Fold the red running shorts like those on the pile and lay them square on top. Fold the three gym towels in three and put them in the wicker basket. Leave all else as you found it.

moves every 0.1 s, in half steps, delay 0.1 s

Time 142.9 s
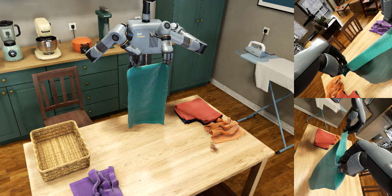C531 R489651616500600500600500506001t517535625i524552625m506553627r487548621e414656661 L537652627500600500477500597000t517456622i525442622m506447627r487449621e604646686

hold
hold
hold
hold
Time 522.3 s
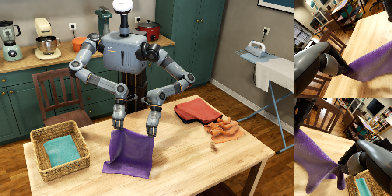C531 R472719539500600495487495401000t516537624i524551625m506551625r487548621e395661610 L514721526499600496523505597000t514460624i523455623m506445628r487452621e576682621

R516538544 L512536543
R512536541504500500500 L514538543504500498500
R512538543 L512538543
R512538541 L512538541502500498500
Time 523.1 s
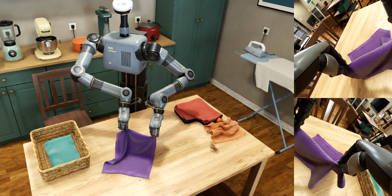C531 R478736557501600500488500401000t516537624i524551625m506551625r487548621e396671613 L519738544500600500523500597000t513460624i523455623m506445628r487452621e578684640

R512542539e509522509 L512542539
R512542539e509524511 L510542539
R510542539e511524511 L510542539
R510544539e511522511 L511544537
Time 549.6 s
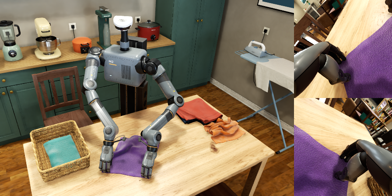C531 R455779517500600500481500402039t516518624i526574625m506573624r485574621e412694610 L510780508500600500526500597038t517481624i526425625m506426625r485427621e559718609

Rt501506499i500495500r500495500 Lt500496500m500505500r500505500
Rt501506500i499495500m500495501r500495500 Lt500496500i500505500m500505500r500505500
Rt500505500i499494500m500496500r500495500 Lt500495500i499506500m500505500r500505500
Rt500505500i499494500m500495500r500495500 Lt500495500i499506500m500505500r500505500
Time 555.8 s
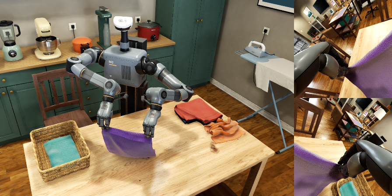C531 R455701519498600492472492404001t516535624i524551625m506553625r487547621e393654607 L509702504497600492534509594000t516465624i524451625m506448626r487453621e571693596

R493436485496504500500e508468503 L494436481
R495434486496502502500m500488494e514466501 L494436481496502502500
R495436486496502502500 L494438481496502502500
R495436486496502502500 L494436479496502502500
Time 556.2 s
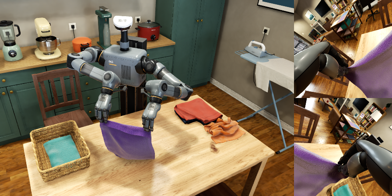C531 R453687515497599489471489405001t516535624i524551625m506553625r487547621e395647607 L507689500496599489535511593000t516465624i524451625m506448626r487453621e568687590

R494438483496502502500 L494436479496502502500
R494438481496500502500 L494438477496500502500
R494438477496500502500 L492440477496500502500
R492438475496502502500 L490438475496500502500
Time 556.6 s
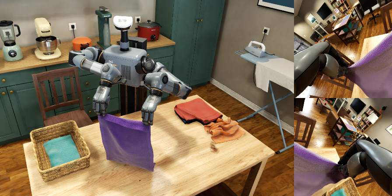C531 R452674511496599487470486406001t516535624i524551625m506553625r487547621e398642608 L506675495495599487536514592000t516465624i524451625m506448626r487453621e564681584

R490440475496502502500 L490440473494502501500
R490438473494500501500 L491440471
R491440471 L491440469496500502500
R491442471496502500500e546478504 L491440469494500501500
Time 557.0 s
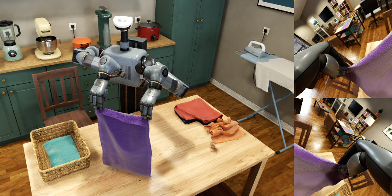C531 R450661505495598484470483406000t516535624i524551625m506553625r487547621e405639608 L504662489494599484536517592000t516465624i524451625m506448626r487453621e558675578

R490450475496502502500 L490450473
R492456479494500501500 L492458477496500502500
R496468484 L496468484
R495476487 L495478489
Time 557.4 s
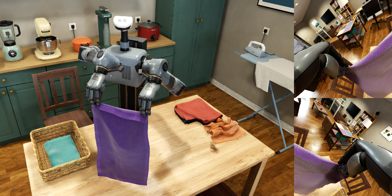C531 R449652500494598482469481407000t516535624i524551625m506553625r487547621e414635608 L502653483493598481536520591000t516465624i524451625m506448626r487453621e551668573

R499488494 L496490496
L500496498
L500498500
hold
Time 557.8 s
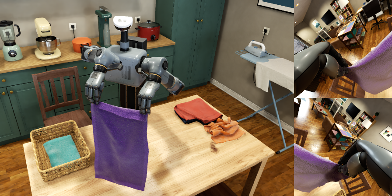C531 R448649498494598481470480407000t516535624i524551625m506553625r487547621e419635608 L502650482493598481536520591000t516465624i524451625m506448626r487453621e549666572

hold
hold
hold
hold
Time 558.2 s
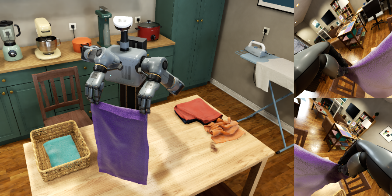C531 R448649498494598481469480407000t516535624i524551625m506553625r487547621e419635608 L502650482493598481536520591000t516465624i524451625m506448626r487453621e549666572

hold
hold
hold
hold
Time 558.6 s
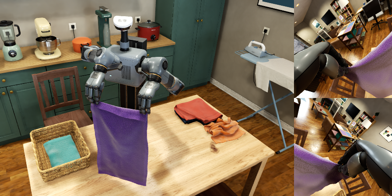C531 R448649498494598481469480407000t516535624i524551625m506553625r487547621e419635608 L502650482493598481536521591000t516465624i524451625m506448626r487453621e549666572

hold
hold
hold
hold
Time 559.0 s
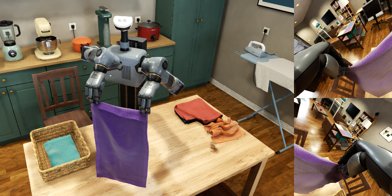C531 R448649498494598481469480407000t516535624i524551625m506553625r487547621e419635608 L502650482493598481536520591000t516465624i524451625m506448626r487453621e549666572

hold
hold
hold
hold
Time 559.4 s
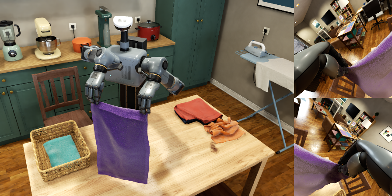C531 R448649498494598481469480407000t516535624i524551625m506553625r487547621e419635608 L502650482493598481536520591000t516465624i524451625m506448626r487453621e549666572

hold
hold
hold
hold
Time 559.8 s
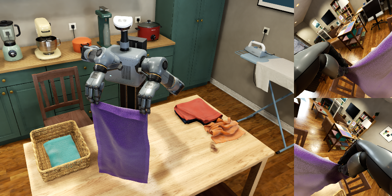C531 R448649498494598481469480407000t516535624i524551625m506553625r487547621e419635608 L502650482493598481536521591000t516465624i524451625m506448626r487453621e549666572

hold
hold
hold
hold
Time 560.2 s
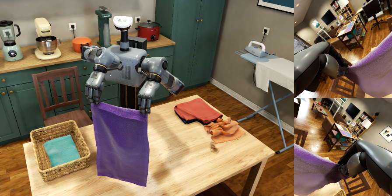C531 R448649498494598481469480407000t516535624i524551625m506553625r487547621e419635608 L502650482493598481536521591000t516465624i524451625m506448626r487453621e549666572

hold
hold
hold
hold
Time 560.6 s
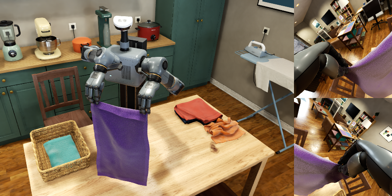C531 R448649498494598481469480407000t516535624i524551625m506553625r487547621e419635608 L502650482493598481536521591000t516465624i524451625m506448626r487453621e549666572

hold
hold
hold
hold
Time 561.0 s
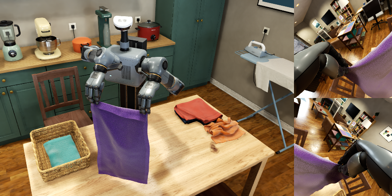C531 R448649498494598481469480407000t516535624i524551625m506553625r487547621e419635608 L502650482493598481536521591000t516465624i524451625m506448626r487453621e549666572

hold
hold
hold
hold
hold
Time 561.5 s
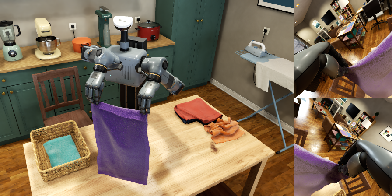C531 R448649498494598481469480407000t516535624i524551625m506553625r487547621e419635608 L502650482493598481536521591000t516465624i524451625m506448626r487453621e549666572

hold
hold
hold
Le508494505
